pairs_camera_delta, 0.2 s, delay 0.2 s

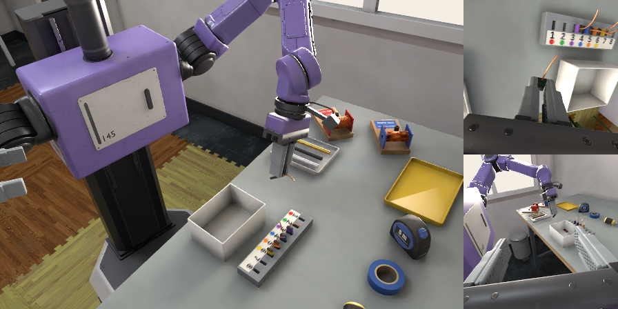R -363 27 650, 91 -22 35, 41 49 -76, 94. L 102 31 826, -13 92 37, -69 19 -70, 12. Camera 1452, -7 -76 -65

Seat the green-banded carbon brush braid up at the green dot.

R: position x=+0 y=+0 z=+0 rotation rx=-0.1 ry=+0.0 rz=-0.1 | L: position x=+16 y=+21 z=-16 rotation rx=-18.4 ry=+43.9 rz=+16.4 grip=-4
